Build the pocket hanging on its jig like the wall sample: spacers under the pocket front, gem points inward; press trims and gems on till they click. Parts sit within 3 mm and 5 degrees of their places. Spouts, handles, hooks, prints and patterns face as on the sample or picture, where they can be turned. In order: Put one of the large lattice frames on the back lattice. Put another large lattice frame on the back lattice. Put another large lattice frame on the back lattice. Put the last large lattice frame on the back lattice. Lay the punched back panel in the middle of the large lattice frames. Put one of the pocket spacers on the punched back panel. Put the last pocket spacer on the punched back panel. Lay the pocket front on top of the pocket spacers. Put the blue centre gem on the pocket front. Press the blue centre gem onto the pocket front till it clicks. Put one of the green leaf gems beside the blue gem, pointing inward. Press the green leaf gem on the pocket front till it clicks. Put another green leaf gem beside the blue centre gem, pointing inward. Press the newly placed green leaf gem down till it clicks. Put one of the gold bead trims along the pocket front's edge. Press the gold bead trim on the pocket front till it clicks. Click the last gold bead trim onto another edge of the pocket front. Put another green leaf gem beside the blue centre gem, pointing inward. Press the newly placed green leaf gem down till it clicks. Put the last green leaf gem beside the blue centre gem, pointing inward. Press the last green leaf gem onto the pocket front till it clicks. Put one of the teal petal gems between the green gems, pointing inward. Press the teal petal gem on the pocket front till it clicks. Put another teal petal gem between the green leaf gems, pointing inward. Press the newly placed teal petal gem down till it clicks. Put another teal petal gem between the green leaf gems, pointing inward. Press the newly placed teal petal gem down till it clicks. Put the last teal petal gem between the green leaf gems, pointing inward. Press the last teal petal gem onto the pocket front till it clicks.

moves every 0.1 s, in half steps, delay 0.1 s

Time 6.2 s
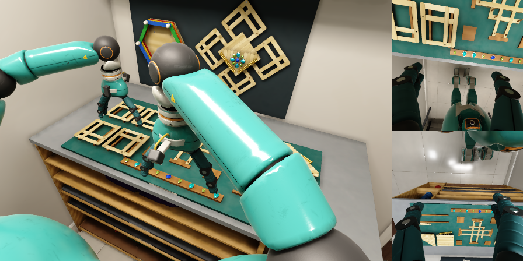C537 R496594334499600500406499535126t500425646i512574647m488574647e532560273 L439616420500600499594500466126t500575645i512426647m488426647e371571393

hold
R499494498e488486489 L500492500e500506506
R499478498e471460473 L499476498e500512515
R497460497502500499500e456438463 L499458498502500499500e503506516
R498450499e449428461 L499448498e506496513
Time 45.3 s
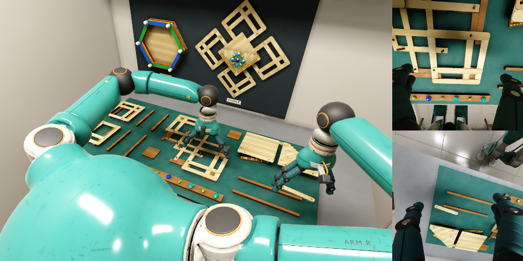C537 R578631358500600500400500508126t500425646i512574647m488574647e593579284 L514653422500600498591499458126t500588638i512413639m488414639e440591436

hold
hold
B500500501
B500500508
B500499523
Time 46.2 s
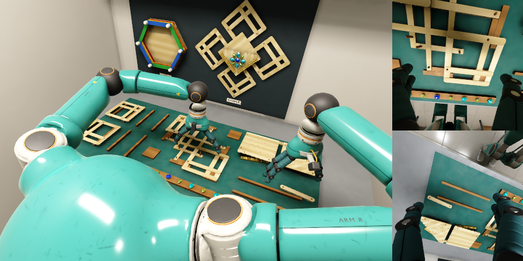C537 R574631370500600500400500497126t500425646i512574647m488574647e596579299 L503653427500600498595499468126t500588638i512413639m488414639e428590434

B502496569
B501496566
B501496559
B501497547
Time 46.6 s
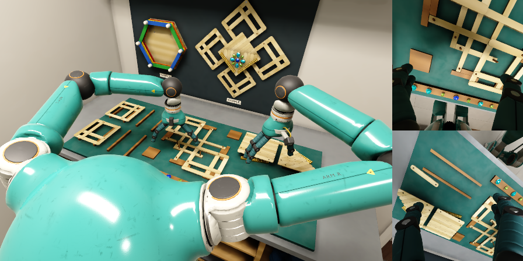C537 R562631393500600500403500477126t500425646i512574647m488574647e598579327 L480653434501600498599499488126t500588638i512413639m488414639e406590425

B501498533
B500499517
hold
hold
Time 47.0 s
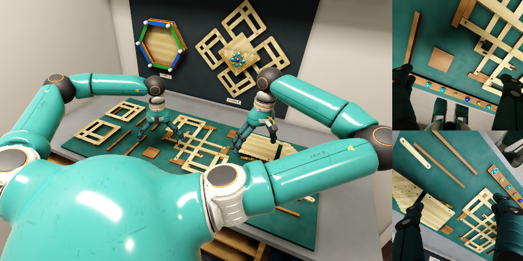C537 R554631404500600500406500467126t500425646i512574647m488574647e597579342 L468653436501600498600499499126t500588638i512413639m488414639e395590419

hold
hold
hold
hold
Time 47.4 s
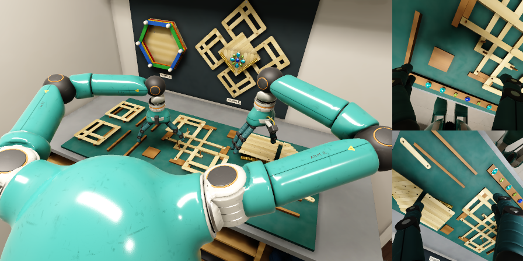C537 R554631403500600500406500467126t500425646i512574647m488574647e597579342 L469653436501600498600499498126t500588638i512413639m488414639e396590419

L498500499
L491500505500496500500t500502498i500498498m500497498
L480500510500488500500
L461500517500474500500m500498498
L442500523500460500500
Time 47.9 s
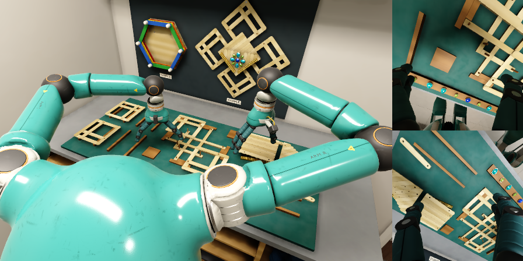C537 R554631403500600500406500467126t500425646i512574647m488574647e597579342 L466653437501600498600499502126t500589637i512412638m488412638e394590419

L428500530500442500500
L419500534500428500500
L419500534500422500500
L423500531500418500500
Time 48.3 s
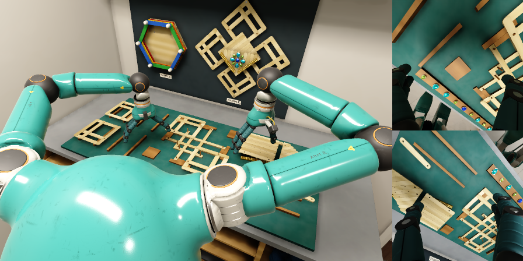C537 R554631403500600500406500467126t500425646i512574647m488574647e597579342 L452653443502600499590499543126t500590636i512411637m488411637e381590416

L428502530500418500500e454486480
L431500529499418502500e460486481
L432498530499416502500
L433502528499416502500
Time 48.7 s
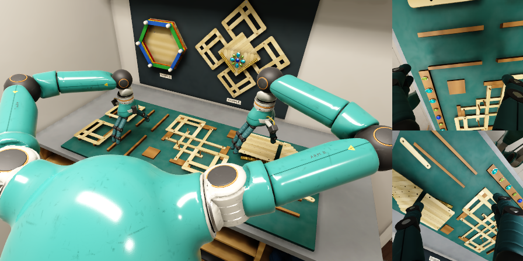C537 R554631403500600500406500467126t500425646i512574647m488574647e597579342 L438653449502600500556499583126t500590636i512411637m488411637e371588412

L433500528502418501500
L432500530500418500500
L431500529500418500500
L430500530499418502500
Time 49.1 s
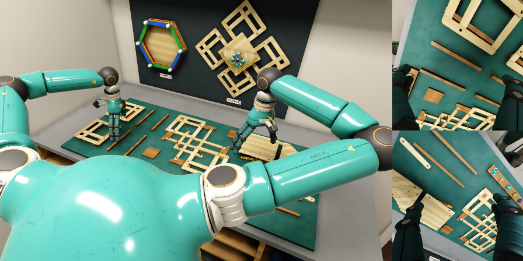C537 R554631403500600500406500467126t500425646i512574647m488574647e597579342 L421653456501600501488499599126t500590636i512411637m488411637e363588408

L424500532499418502500e480494486
L419500534500418500500e480494486
L416500535500422500500e480500486
L420506532500432500500e485504490
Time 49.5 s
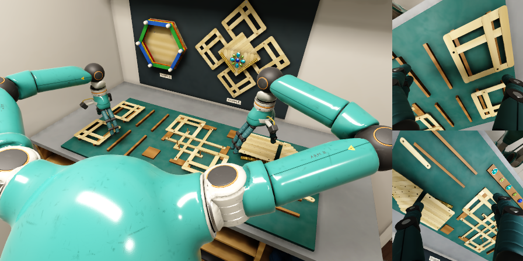C537 R554631403500600500406500467126t500425646i512574647m488574647e597579342 L404653463500600500432500573126t500590636i512411637m488411637e358587405

L439520526500454500500
L459534516500476500500
L480534508499490502500
L494524504
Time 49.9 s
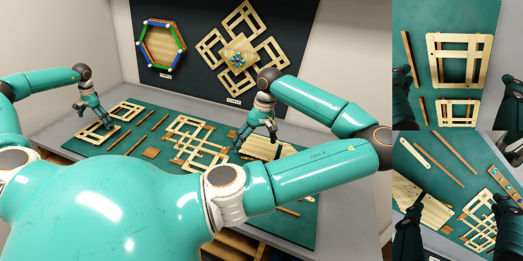C537 R554631403500600500406500467126t500425646i512574647m488574647e597579342 L391657468500600499410500544126t500590636i512411637m488411637e356589403

L500514500
L500504500
hold
hold
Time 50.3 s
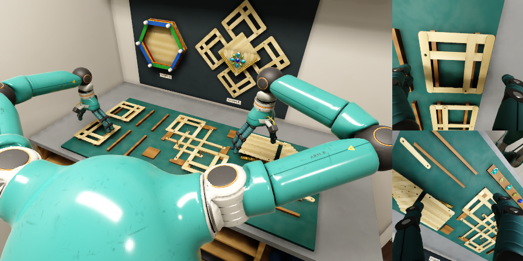C537 R554631403500600500406500467126t500425646i512574647m488574647e597579342 L390660468499600499409500542126t500590636i512411637m488411637e356591404

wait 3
L501510498501500498500
L504522497
L503532495
L503534495
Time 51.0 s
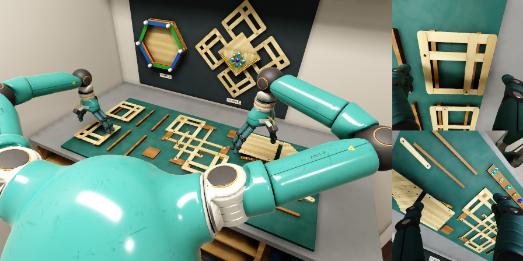C537 R554631403500600500406500467126t500425646i512574647m488574647e597579342 L390662468500600500409500543126t500590636i512411637m488411637e356591404

L502530496
L501524498
hold
hold
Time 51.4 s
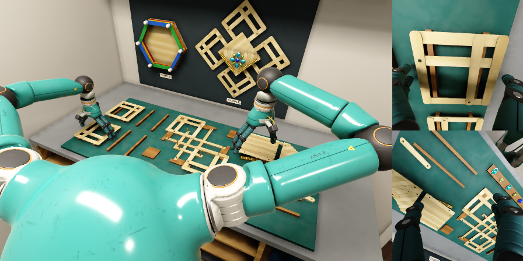C537 R554631403500600500406500467126t500425646i512574647m488574647e597579342 L390668467500600499409500542126t500590636i512411637m488411637e356594404

L500500500t500498502i500503502m500503502
Lt500490507i500511507m500511507
Lt500490507
Lt500498501i500501501m500501501
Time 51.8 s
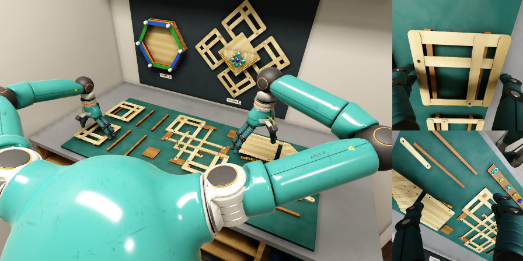C537 R554631403500600500406500467126t500425646i512574647m488574647e597579342 L391669467500600500409500543126t500585639i512416640m488416640e356594404

Lt500496502i500502501m500502501
Lt500495502
Li500504502m500504502
Lt500495502i500505502m500504502
Lt500496502
Lm500504502
hold
L500500500
L500492500
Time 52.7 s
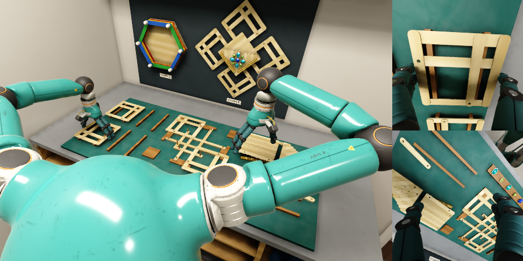C537 R554631403500600500406500467126t500425646i512574647m488574647e597579342 L391669467500600499409500543126t500583641i512418641m488418642e356594404

L500480500
L501460503
L504446500
L532450489
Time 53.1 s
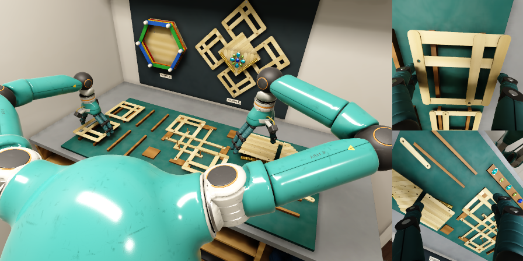C537 R554631403500600500406500467126t500425646i512574647m488574647e597579342 L391663468500600500410500543126t500583641i512419641m488419642e355593404

L566464479
L592482471e524486514
L602494467e534490521
L608500466e541492525
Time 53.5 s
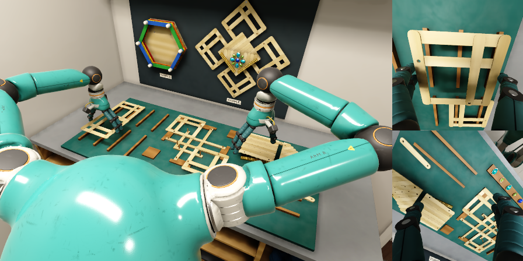C537 R554631403500600500406500467126t500425646i512574647m488574647e597579342 L406657463499600500410500543126t500583641i512419641m488419642e358589405

L610500466e548492525
L608500465499500497500
L608498466
L606504465
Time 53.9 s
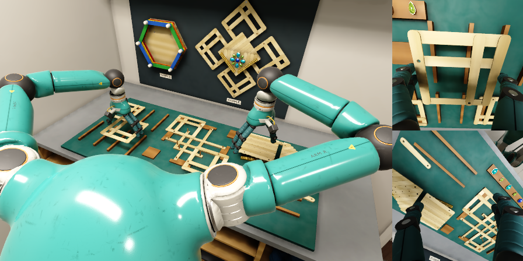C537 R554630403500600500406500467126t500425646i512574647m488574647e597578342 L427656456500600500409500543126t500583641i512419641m488419642e369587411

L609498468
L607498467
L605500466
L601500466
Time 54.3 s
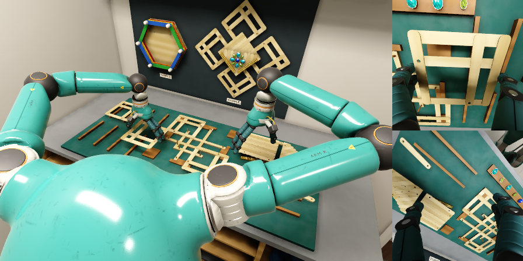C537 R554631403500600500406500467126t500425646i512574647m488574647e597578342 L450657449500600500409500543126t500583641i512419641m488419642e384588416

L590504470e577494511
L566520479e561502507
L542534487e539516506
L519532493e518520504
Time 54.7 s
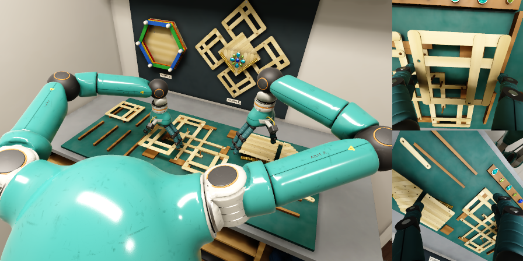C537 R554631403500600500406500467126t500425646i512574647m488574647e597579342 L470659442499600500410500543126t500583641i512419641m488419642e400588419

L505526498
L502512501
hold
hold
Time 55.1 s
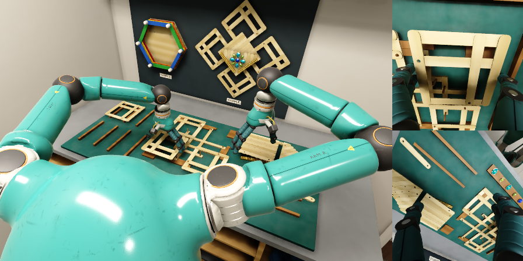C537 R554631403500600500406500467126t500425646i512574647m488574647e597579342 L472664442500600500409500543126t500583641i512419641m488419642e402591419

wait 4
L501502498502500501500
L503504495
L503508495503500499500
L501510498
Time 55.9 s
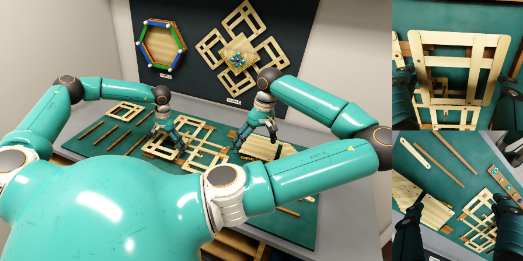C537 R554631403500600500406500467126t500425646i512574647m488574647e597579342 L472664441500600500410499543126t500583641i512419641m488419642e402591419

L500512500
L500512500
L500512500
L500510500
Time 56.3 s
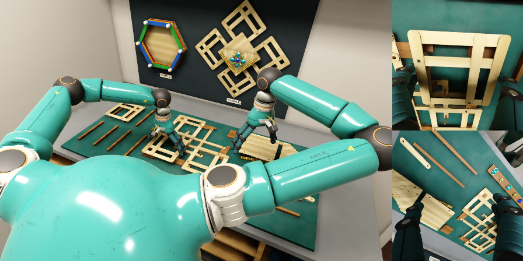C537 R554631403500600500406500467126t500425646i512574647m488574647e597579342 L472667441500600501409499542126t500583641i512419641m488419642e402592420

L500508500
L500508500
L500508500
L500508500
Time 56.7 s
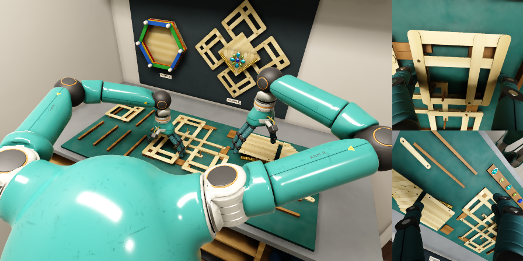C537 R554631403500600500406500467126t500425646i512574647m488574647e597579342 L472669441500600501409500542126t500583641i512419641m488419642e402593420

L500508500
L500508500
hold
L500502500
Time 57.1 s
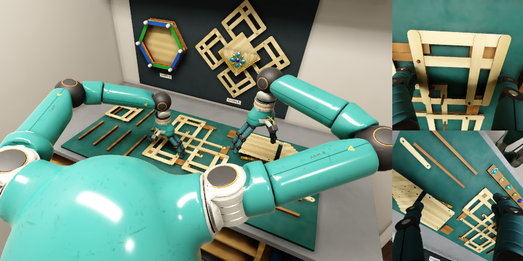C537 R554631403500600500406500467126t500425646i512574647m488574647e597579342 L472671441500600501409499542126t500583641i512419641m488419642e402594420

hold
hold
Lt500497502i500502502m500501501
Lt500499500i500501500m500501500
Lt500501499i500499499m500499499
Lt500503498i500497498m500497498
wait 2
Lt500502499m500498499
Lt500502499i500499499
Li500498499m500498499
hold
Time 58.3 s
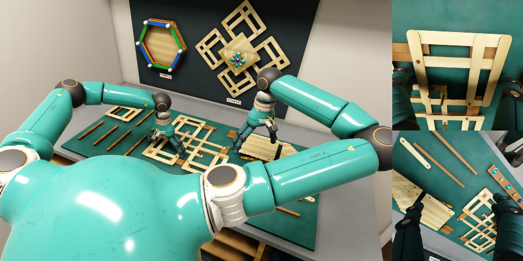C537 R554631403500600500406500467126t500425646i512574647m488574647e597579342 L472671441500600501409499542126t500588638i512414639m488414639e402595420

hold
L500492500
L500480500
L500462500
L500446500
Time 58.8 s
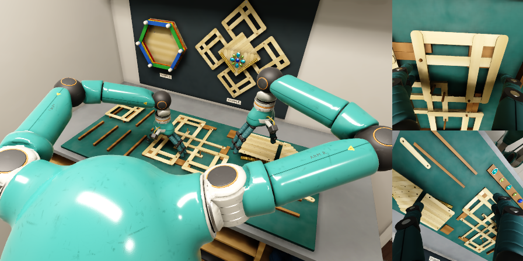C537 R554631403500600500406500467126t500425646i512574647m488574647e597579342 L472668441500600501409500542126t500588638i512413639m488414639e402594420

L500440500
L500442500
L500456500
L500474500
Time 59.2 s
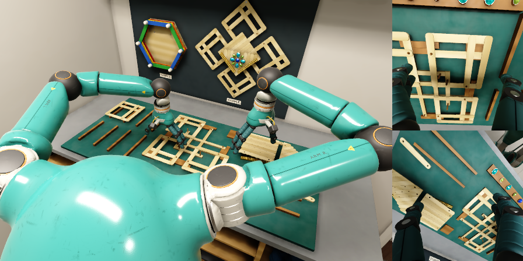C537 R554631403500600500406500467126t500425646i512574647m488574647e597579342 L472655441500600501410500543126t500588638i512413639m488414639e401587419

L500488500
hold
hold
hold
B500500497
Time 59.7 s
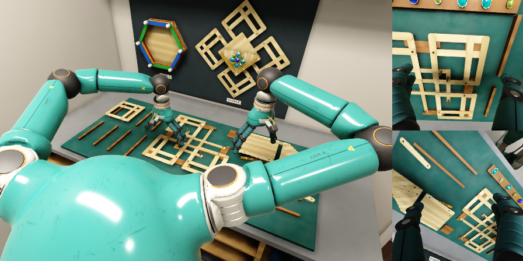C537 R554631403500600500406500467126t500425646i512574647m488574647e597579342 L472653441500600501410500543126t500588638i512413639m488414639e401585419

B500501489
B500502476
B500504464
B500505453
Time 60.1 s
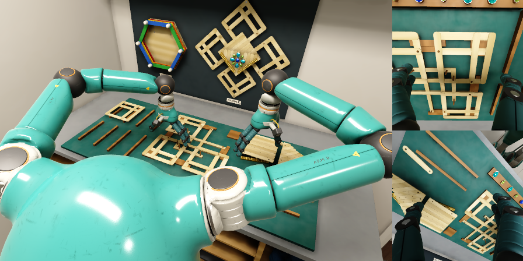C537 R558631399500600500404500471126t500425646i512574647m488574647e598579337 L478653440500600501412500547126t500588638i512413639m488414639e404586421

B501505443
B501506435
B501506430
B501507426
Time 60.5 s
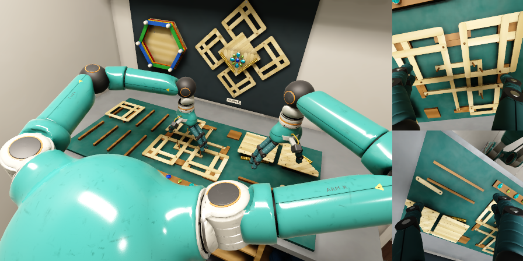C537 R569631381500600500401500489126t500425646i512574647m488574647e597579315 L498653436500600501421500562126t500588638i512413639m488414639e421586429

B501507423
B500507423
B500506426
B501506431
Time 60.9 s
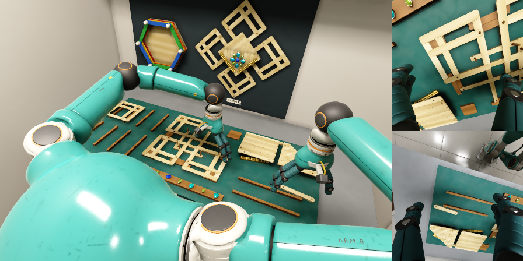C537 R578631354500600500401500512126t500425646i512574647m488574647e591579284 L522653425500600501438499578126t500588638i512413639m488414639e445586436

B501506437
B501505446
B500504456
B500503466
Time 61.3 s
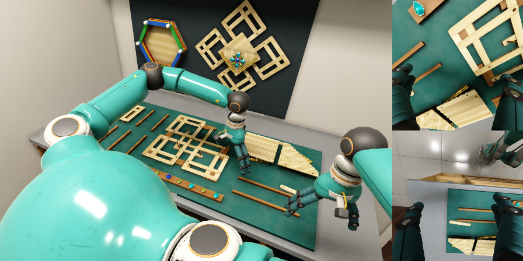C537 R581631335500600500404500528126t500425646i512574647m488574647e580579260 L537653413501600501452499588126t500588638i512413639m488414639e467586437

B500502478
B500501491
hold
hold
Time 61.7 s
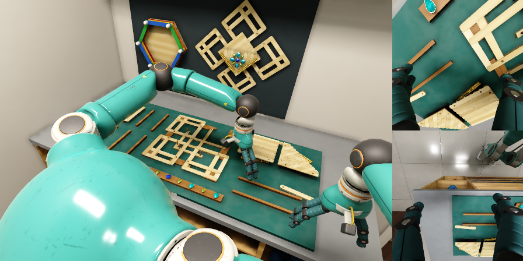C537 R582631326500600500406500535126t500425646i512574647m488574647e575579251 L543653408501600501458499591126t500588638i512413639m488414639e475586436

hold
hold
L491500506t500502498i500498498m500498498
L481500515500502500500
L464500530500504500500m500498498
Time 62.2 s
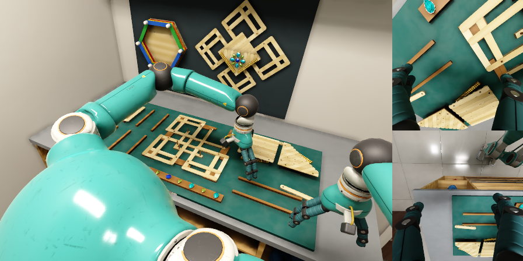C537 R582631326500600500406500535126t500425646i512574647m488574647e575579252 L542653408501600501458500591126t500588638i512413639m488413639e474585437

L449500542500506500500
L430500557500510500500
L418500568500512500500
L411500574500514502500
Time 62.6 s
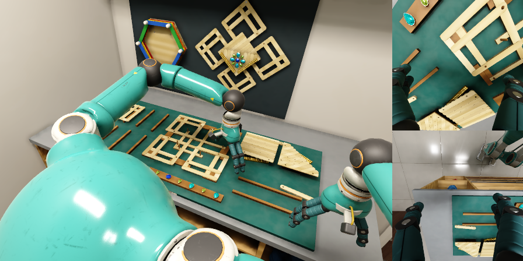C537 R582631326500600500406500535126t500425646i512574647m488574647e575579252 L532653417501600501462500593126t500590636i512411637m488411637e462585444

L409502574500516502500
L409502574500518502500
L409500574500518502500e397494518
L409500574498520500500e401494508
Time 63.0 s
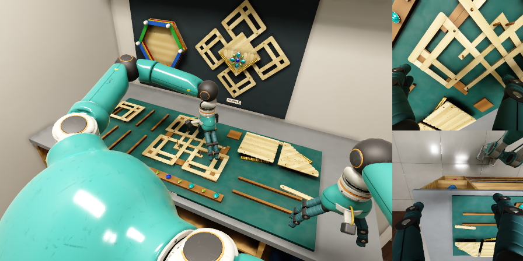C537 R582631326500600500406499535126t500425646i512574647m488574647e575579252 L512653433501600501474500597126t500590636i512411637m488411637e440585452

L409500574498520500500e400498503
L408502575500520502500e404496495
L408500575500522502500
L409500574500522502500
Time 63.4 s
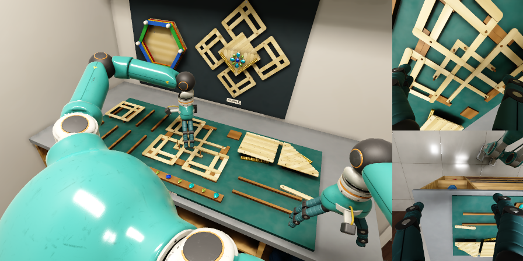C537 R582631326500600500406500535126t500425646i512574647m488574647e575579252 L492653450501600500489501599126t500590636i512411637m488411637e417584452

L410500576500522502500
L410500576500522502500
L409502574500522502500
L409502574500522502500
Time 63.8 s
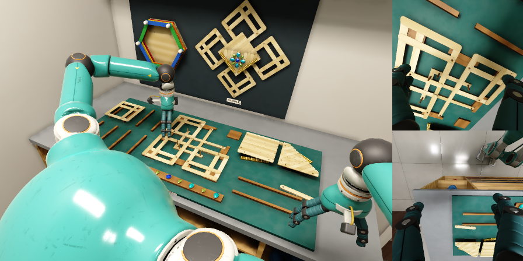C537 R582631326500600500406500535126t500425646i512574647m488574647e575579252 L472653466501600499505501600126t500590636i512411637m488411637e400584449

L409500574502522501500
L408500575502520501500
L408500575500520502500
L409500574500520502500
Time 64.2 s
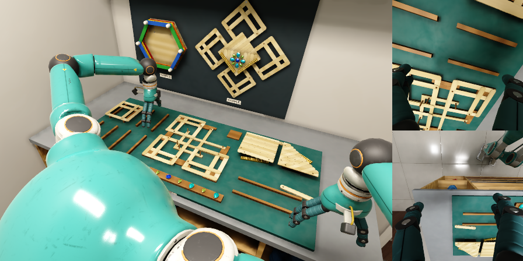C537 R582631326500600500406500535126t500425646i512574647m488574647e575579252 L454654480500600499519501598126t500590636i512411637m488411637e389584444

L409500574500518502500
L409502574500516502500
L409502574500516502500
L414502569500514502500
